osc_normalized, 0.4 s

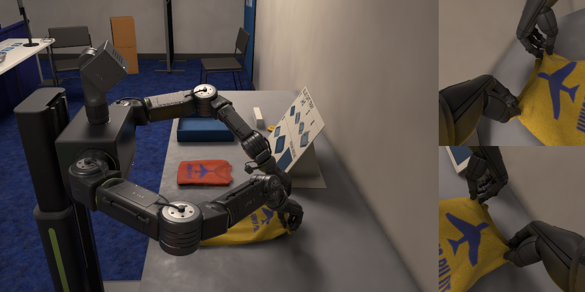R 620 -145 60, 2 0 -100, 91 42 2, 1, tips 13 33 104, 18 47 106, 4 45 105, -11 40 102, -23 41 92. L 620 -11 60, 3 -1 -100, -91 42 -3, 0, tips 12 -29 105, 18 -42 105, 4 -42 106, -11 -38 102, -23 -40 92. Base. Camera 384 -1058 808, 3 89 -46, 100 -3 1

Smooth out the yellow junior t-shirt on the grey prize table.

[-0.090, -0.002, 0.191, 0.039, -0.066, -0.002, 1.00, 0.000, 0.000, 0.000, 0.000, 0.000, 0.000, 0.000, 0.000, 0.000, 0.000, 0.000, 0.000, 0.000, 0.000, 0.000, -0.089, 0.000, 0.197, -0.020, -0.068, 0.000, 1.00, 0.000, 0.000, 0.000, 0.000, 0.000, 0.000, 0.000, 0.000, 0.000, 0.000, 0.000, 0.000, 0.000, 0.000, 0.000, 0.000, 0.000, 0.000]
